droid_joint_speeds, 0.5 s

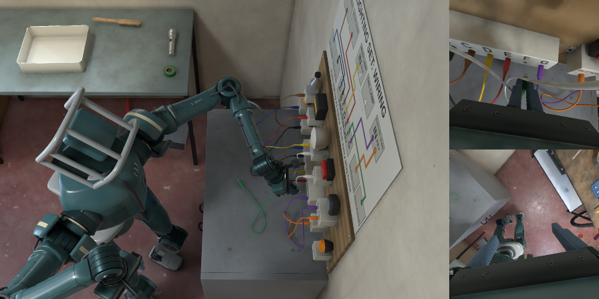R joints 160 49 -118 100 -42 111 -131, 323 -252 1340, 0 0 -100, 0 -100 0, 110. L joints 95 62 -104 105 55 -70 78, 552 358 1013, 52 24 -82, 44 -90 1, 10. Torso joints 452. Base. Camera 671 -365 2421, -26 46 -85, 88 47 -1

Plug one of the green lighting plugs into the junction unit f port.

[0.00, 0.00, 0.00, 0.00, 0.00, 0.00, 0.00, 0.00, 0.00, 0.00, 0.01, -0.07, 0.02, 0.03, -0.07, 1.00, 0.000, 0.000, 0.000, 0.000]
